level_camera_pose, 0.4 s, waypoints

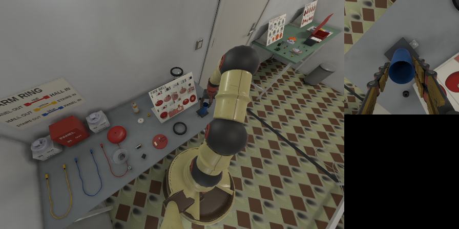R 281 825 605, 0 100 1, -100 0 7, 50. Base. Camera 933, 0 85 53, 100 0 0
R570706401500600501400500507050 B500500500

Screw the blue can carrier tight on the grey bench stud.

R570706400500600500443500582040
